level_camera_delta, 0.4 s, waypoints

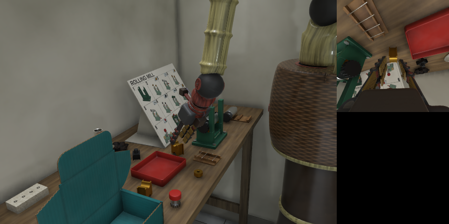R 21 420 907, -33 82 47, -81 1 -58, 40. Camera 490, -2 33 94, 100 5 0

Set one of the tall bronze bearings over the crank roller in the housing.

R500528498499501500500
